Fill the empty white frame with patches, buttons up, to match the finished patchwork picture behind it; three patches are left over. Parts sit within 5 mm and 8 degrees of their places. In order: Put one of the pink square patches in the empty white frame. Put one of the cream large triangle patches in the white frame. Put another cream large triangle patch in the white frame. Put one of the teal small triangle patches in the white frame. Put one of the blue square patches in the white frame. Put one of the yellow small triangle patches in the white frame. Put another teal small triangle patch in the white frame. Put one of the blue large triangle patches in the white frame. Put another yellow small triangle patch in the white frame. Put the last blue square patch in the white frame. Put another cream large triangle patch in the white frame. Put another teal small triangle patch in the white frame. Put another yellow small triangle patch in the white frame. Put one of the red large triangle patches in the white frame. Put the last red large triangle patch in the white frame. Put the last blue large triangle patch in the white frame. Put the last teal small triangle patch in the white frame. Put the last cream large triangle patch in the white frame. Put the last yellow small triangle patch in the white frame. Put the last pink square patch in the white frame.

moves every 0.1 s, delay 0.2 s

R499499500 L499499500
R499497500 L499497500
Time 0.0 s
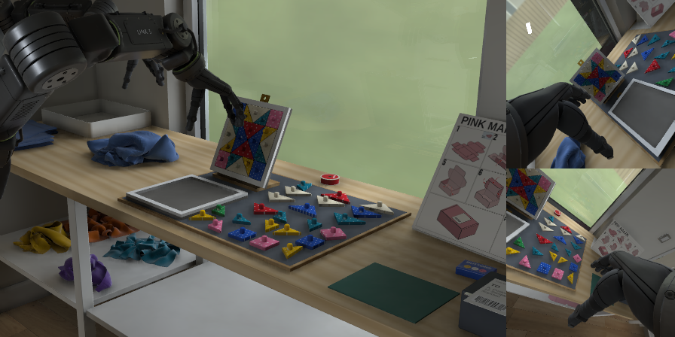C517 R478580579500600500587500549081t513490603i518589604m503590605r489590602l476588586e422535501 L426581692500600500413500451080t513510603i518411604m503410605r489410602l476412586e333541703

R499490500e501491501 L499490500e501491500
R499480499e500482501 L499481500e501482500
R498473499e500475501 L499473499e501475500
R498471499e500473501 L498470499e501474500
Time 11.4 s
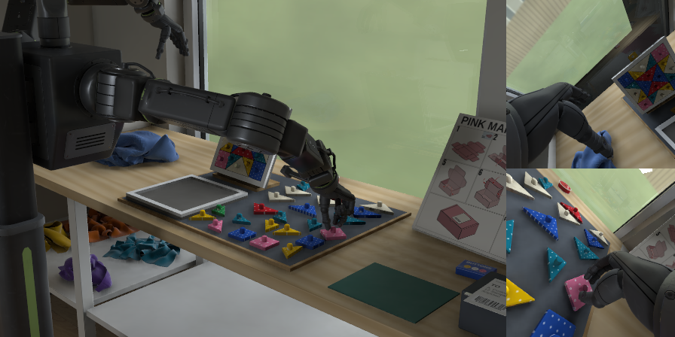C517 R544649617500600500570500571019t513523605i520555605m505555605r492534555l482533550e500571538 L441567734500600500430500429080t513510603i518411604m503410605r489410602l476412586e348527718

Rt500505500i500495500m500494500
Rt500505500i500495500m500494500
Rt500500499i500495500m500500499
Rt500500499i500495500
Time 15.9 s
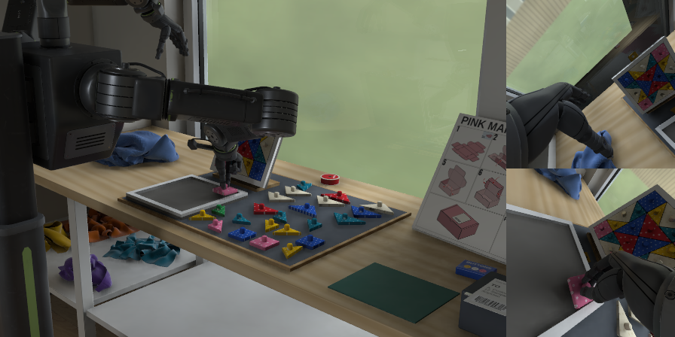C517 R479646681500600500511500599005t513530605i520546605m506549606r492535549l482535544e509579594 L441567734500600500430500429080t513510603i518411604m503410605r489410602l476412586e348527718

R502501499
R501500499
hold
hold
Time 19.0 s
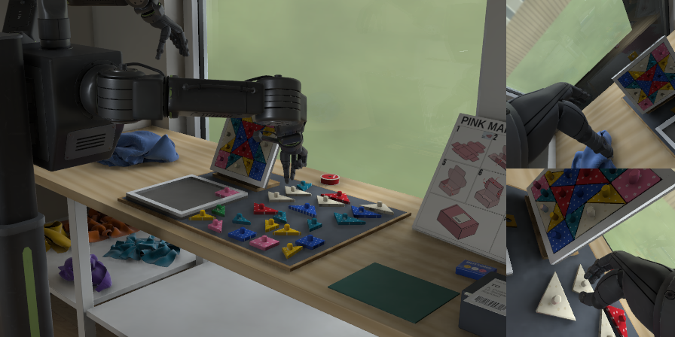C517 R522642686499600500524500597022t513522604i520557605m506556605r492534555l482532550e510572591 L441567734500600500430500429080t513510603i518411604m503410605r489410602l476412586e348527718

R501501504
hold
hold
hold
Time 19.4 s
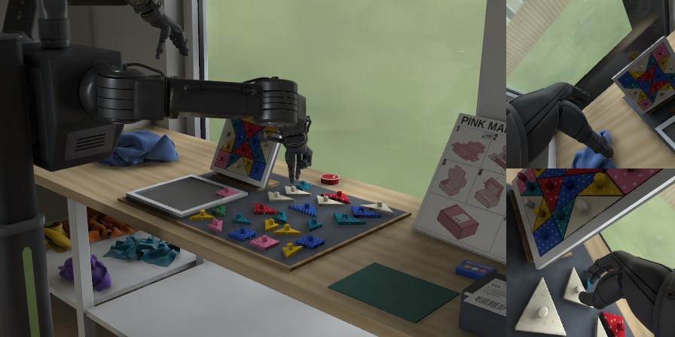C517 R525643689500600500526500597022t513522604i520557605m506556605r492534555l482532550e509574597 L441567734500600500430500429080t513510603i518411604m503410605r489410602l476412586e348527718

hold
R499506499
R498512499
R498516499
R498515499t500502500i500498500m500498500
R499511499t500504500i500495500m500495500
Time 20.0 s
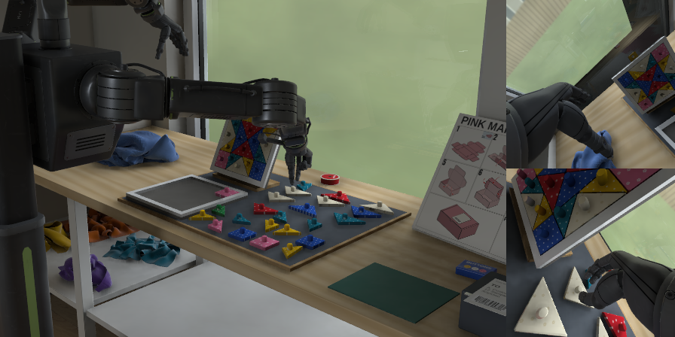C517 R525645689500600500526500597022t513522604i520557605m506556605r492534555l482532550e509575597 L441567734500600500430500429080t513510603i518411604m503410605r489410602l476412586e348527718

R499508499
Rt500503500i500495500m500495500
Rt500503500i500495500m500495500
Rt500503500i500495500m500495500
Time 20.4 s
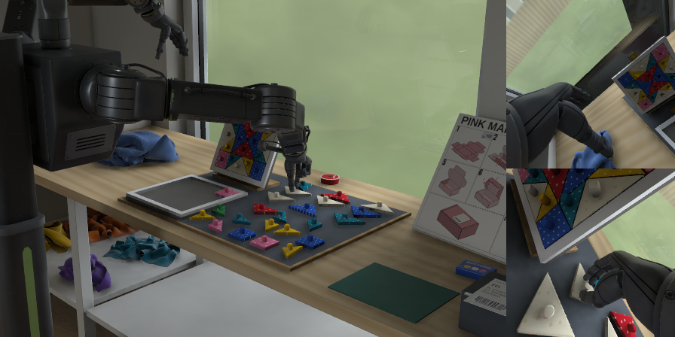C517 R525650689500600500526500597015t513525604i520553605m506552605r492534555l482532550e508578598 L441567734500600500430500429080t513510603i518411604m503410605r489410602l476412586e348527718

Rt500503500i500495500m500495500
Rt500499500i500495500m499500500
Ri500494500
Rt500505499i499498499m500497499
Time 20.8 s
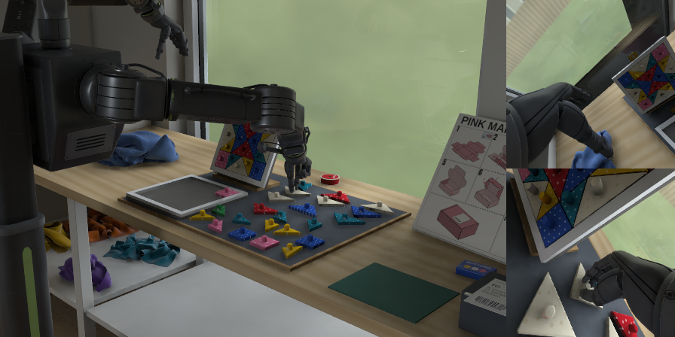C517 R525651689500600500526500597008t513527604i520547606m506548606r492534555l482532550e508578598 L441567734500600500430500429080t513510603i518411604m503410605r489410602l476412586e348527718

R500498499t501508498i499499498m500496498r500500498l501500498
R499488499t500506499m500496499
R498477497t500506499i499498498m500496499r500500498l501500498
R492472491i499497499r500500498l500500498e505483489
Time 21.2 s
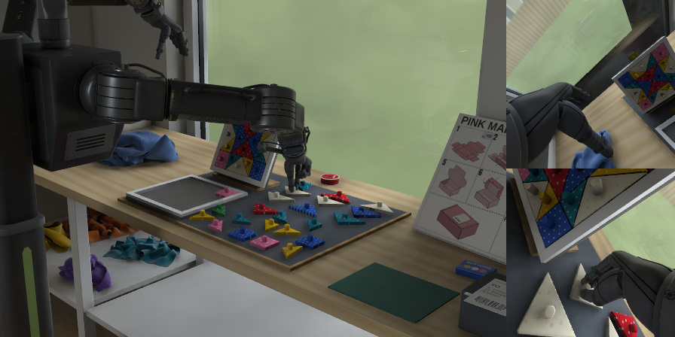C517 R525650689500600500526500597007t513527604i520545606m505547605r492534555l482532550e508578598 L441567734500600500430500429080t513510603i518411604m503410605r489410602l476412586e348527718

R485474483m500495498r500500498e506482482
R474481473t500506498e506486471
R463489465t501508498r500501498l500501499e505491465
R452495462l500501499e504495464
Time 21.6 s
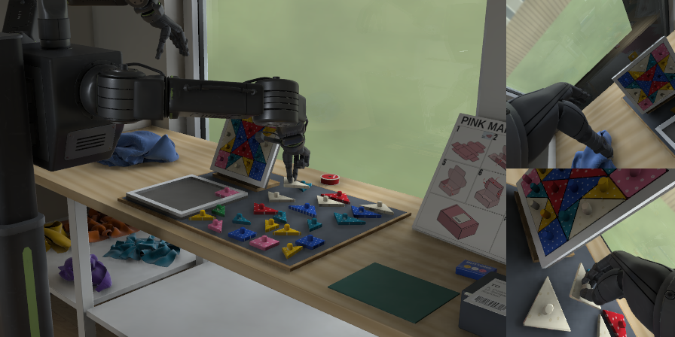C517 R523642687500600500526500597006t513527605i520545605m506547606r492534552l482532547e510573594 L441567734500600500430500429080t513510603i518411604m503410605r489410602l476412586e348527718

R443499465t501509498m499495498r500501498l500501498
R436501475
R432500489t500508498r499501498
R432500507m500494497l500501499
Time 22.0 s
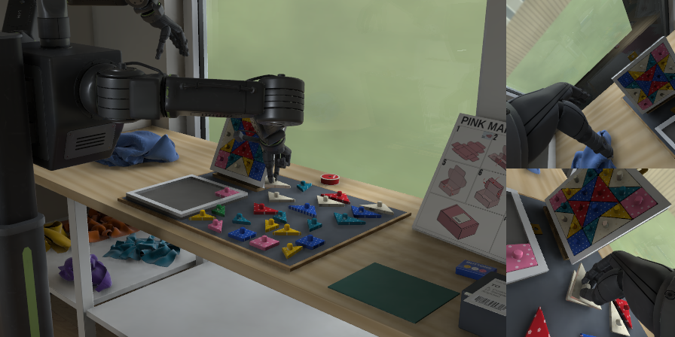C517 R508640675501600501526499597006t513528605i520545605m505547606r492535550l482534546e511571582 L441567734500600500430500429080t513510603i518411604m503410605r489410602l476412586e348528718

R436500523
R443499537e490508558
R449500545
R460502544
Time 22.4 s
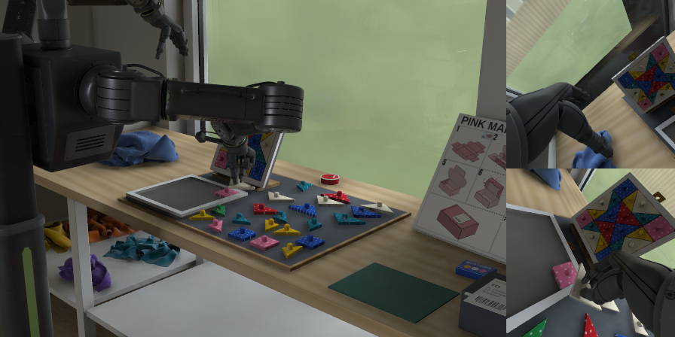C517 R484640675500600500526500597006t513528605i520545606m505547606r491536548l482534544e511575587 L441567734500600500430500429080t513510603i518411604m503410605r489410602l476412586e348528718

R470504536
R482504525
R490504515
R495503507t499507498m500495498
